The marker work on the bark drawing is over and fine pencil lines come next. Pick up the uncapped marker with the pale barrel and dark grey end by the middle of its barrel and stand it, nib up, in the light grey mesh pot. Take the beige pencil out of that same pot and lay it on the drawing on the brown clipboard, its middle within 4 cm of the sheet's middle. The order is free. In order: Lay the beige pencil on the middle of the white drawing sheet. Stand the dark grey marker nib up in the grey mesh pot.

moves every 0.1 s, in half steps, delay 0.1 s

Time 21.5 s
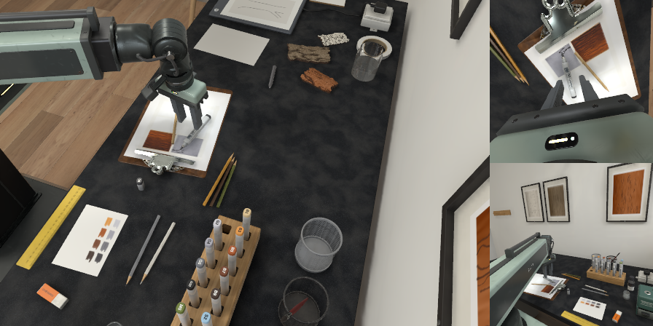C554 R471684415507599511414500551038e442617404

R502498496
hold
hold
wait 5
R500504500
R500518500e498518498
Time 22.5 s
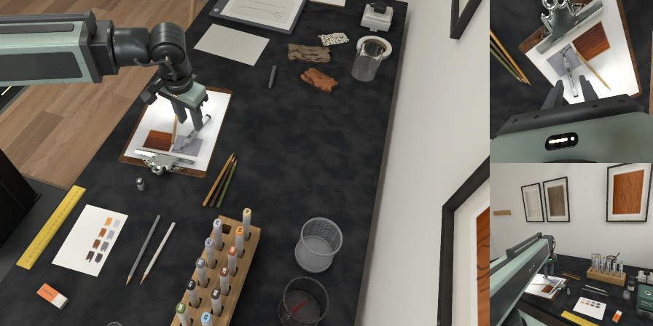C554 R471683414507599512415500552038e441617403

R500534500e498534498
R500546500e498544498
R500544500e498546498
R500534500e498534498
R500516500e498516498
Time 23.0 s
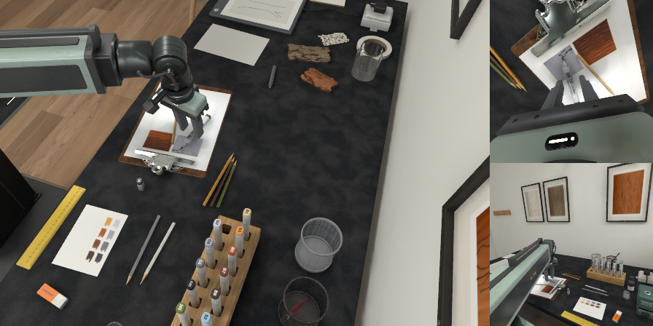C554 R471693414507599512415500552038e441627403

hold
hold
hold
hold
R500500500500500500462
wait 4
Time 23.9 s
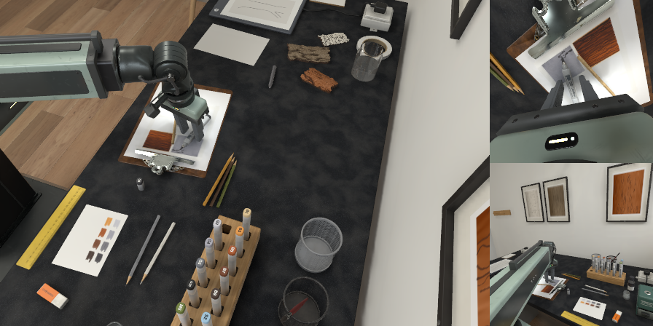C554 R471694414507599512415500552027e441627403

hold
hold
hold
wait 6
R500494500
R500482500e498482498
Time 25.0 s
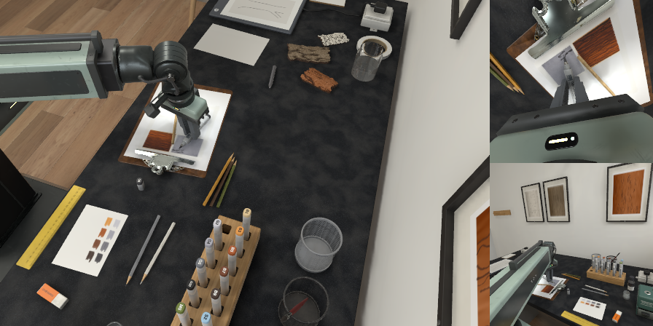C554 R471693414507599512415500552016e441627403

R500464500e498466498
R500454500e498456498
R500452500e498454498
R500462500e498464498
hold
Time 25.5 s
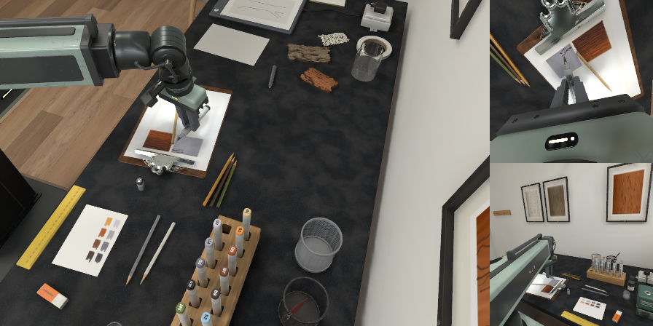C554 R471683414507599512415500552016e441617403

hold
hold
R511502486494500498500
R525502473486498497500
R542502456476494495500
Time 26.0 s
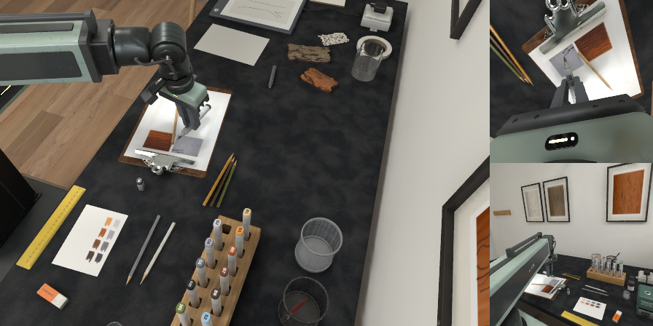C554 R473683412508599508414503552016e443617403

R553498442468492495500
R557494430464494494500
R559488426462494494500
R561484423460492498500
R561480423460490502500
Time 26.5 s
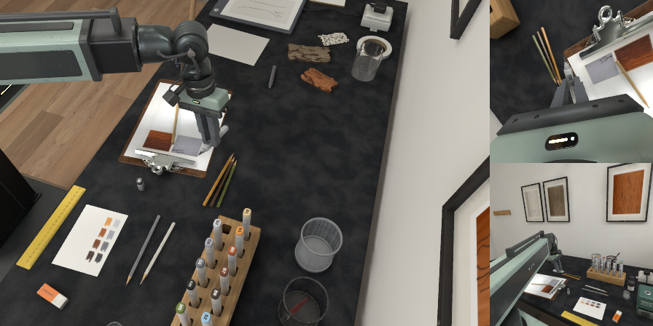C554 R490681392512596475411522540015e455616405

R559476421462492504500
R557470420464492508500
R559466421464492510500
R559462422463492512500
R559460422463492514500
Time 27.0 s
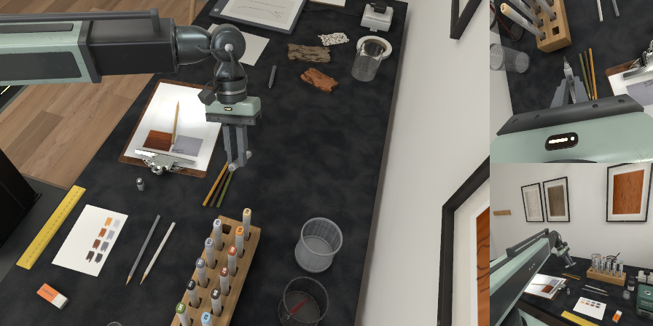C554 R504674374508586450407525528015e474616404

R559454421463490516500
R562450419463490516500
R562446419463492516500
R564444419465492517500
R564444419467492517500
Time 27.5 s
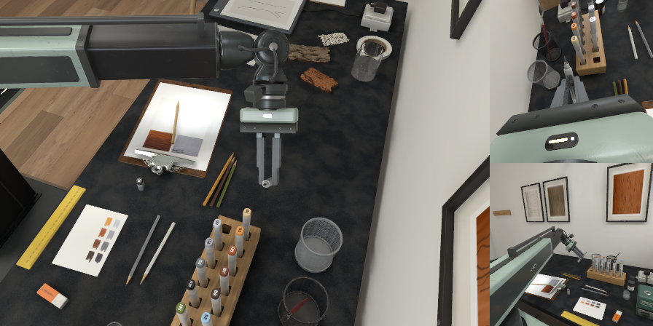C554 R520662354501568427402516514015e495616400

R564444417467492515500
R564446417471492515500
R563456421477490515500
R561468425485492515500
R551484436491494512500
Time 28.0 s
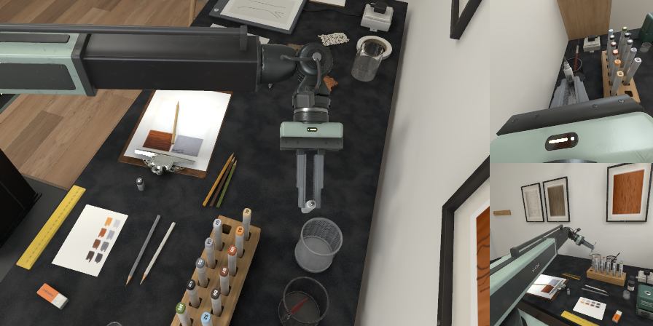C554 R537651333498551414400504505015e513616389

R538496452498494508500
R521500471500496504500
R509500488
R502500496
hold
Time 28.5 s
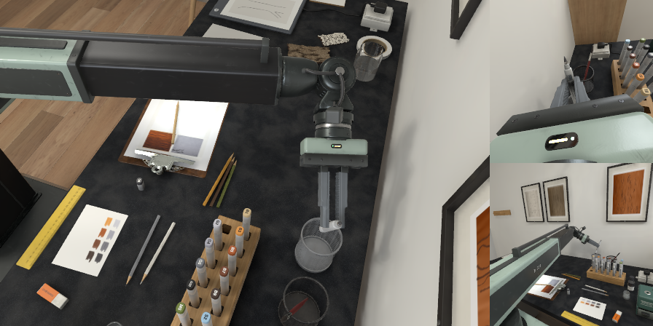C554 R543650326498550414400500502015e519616384

hold
hold
R500504500
R500516500e500516500
R500532500e500532500
R500548500e500542498
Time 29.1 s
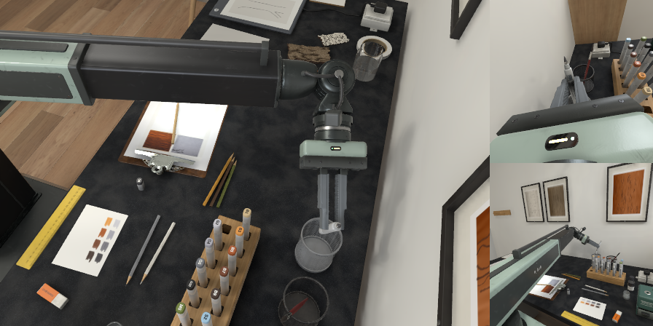C554 R543653326498550413400501502015e519620383

R500558500e500546496
R500558500e500546496
R500554500e500546498
R500552500e500546498
R500548500e500546500
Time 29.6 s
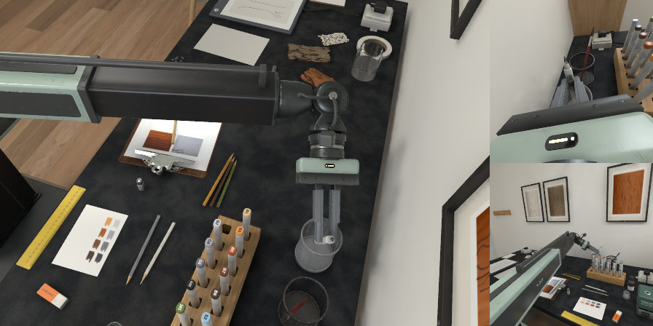C554 R543667326498552414400501502015e519632383

R500538500e500546504
R500522500e500530504
hold
hold
hold
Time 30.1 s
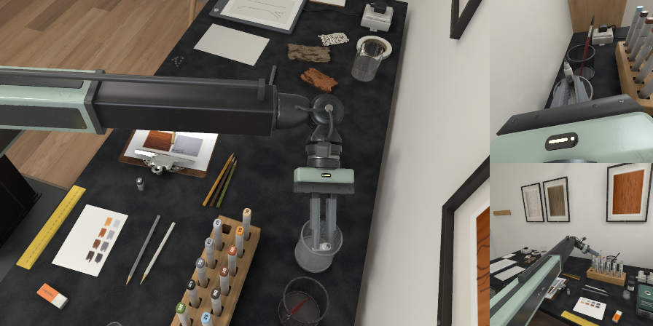C554 R543672326498550413400501502015e519639383

hold
R500500500500500500510
R500500500500500500506
hold
hold
hold
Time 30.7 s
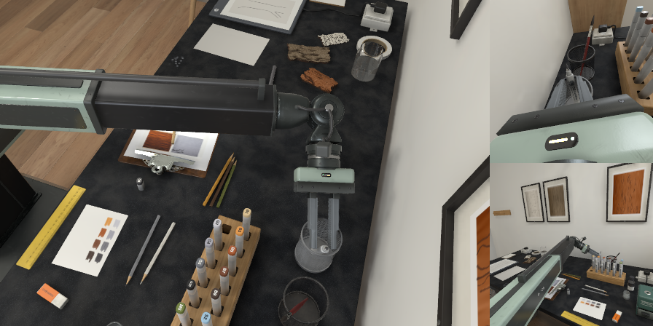C554 R543672326498550413400501502021e519639383

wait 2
R500488510496500500500
R501474524488500501500
R502454542478502501500
R506438554472502503500
R505430558468502503500
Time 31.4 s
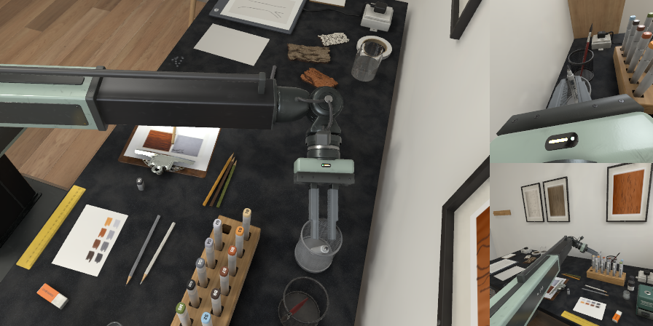C554 R543666332497540409400500503021e520639394

R504430556468504503500
R502440544474504501500
R503454532480502501500
R501472518488502501500
R500486508
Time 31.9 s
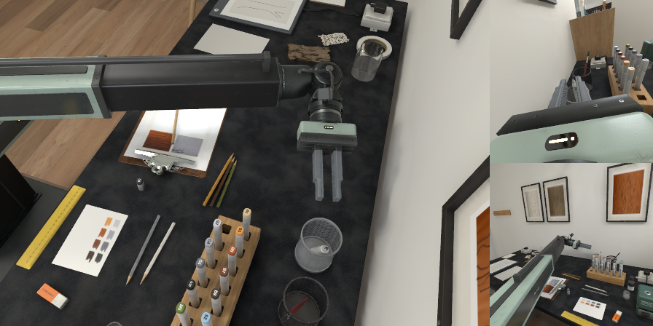C554 R544652344495520402400500505021e523639406

R500494500498500500500
hold
hold
hold
hold
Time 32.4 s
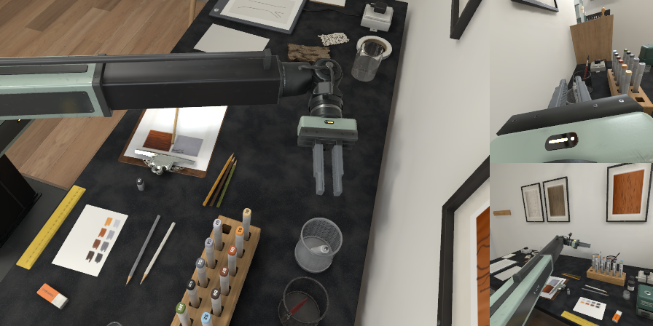C554 R544651344495518402400500505021e523639406

hold
hold
hold
R500500500
hold
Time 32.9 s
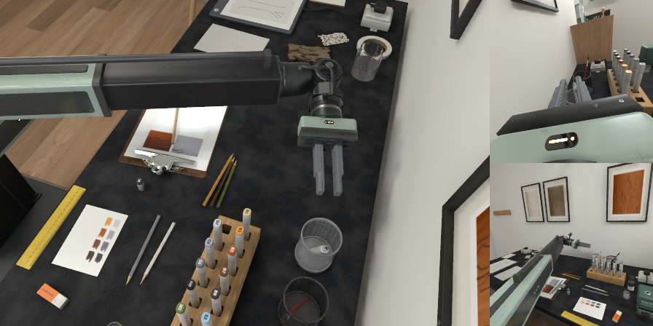C554 R544651344495518402400500505021e523639406

done
